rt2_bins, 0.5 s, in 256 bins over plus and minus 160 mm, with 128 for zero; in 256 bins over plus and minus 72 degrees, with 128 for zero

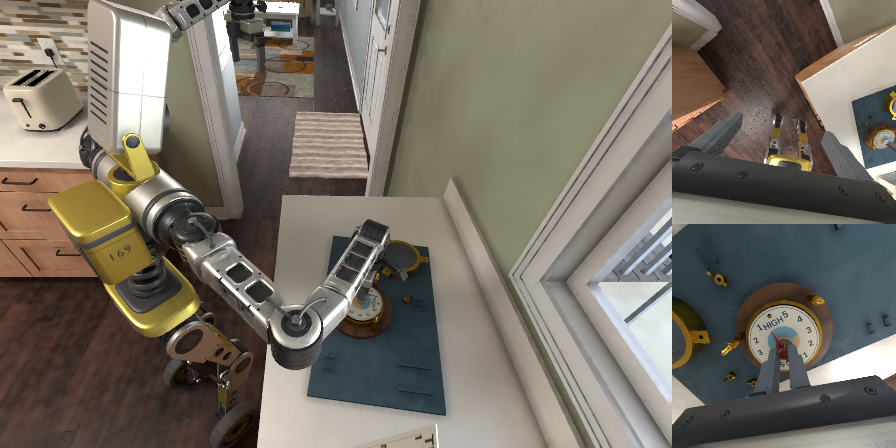R 324 -465 96, 0 0 -100, -94 -35 0, 13. L 487 154 465, 0 0 -100, 0 -100 0, 110. Base. Camera -151 -737 846, 56 45 -69, 67 -74 6

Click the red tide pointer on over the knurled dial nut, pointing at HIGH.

0 128 127 120 128 128 128 240 128 128 128 128 128 128 0 128 128 128
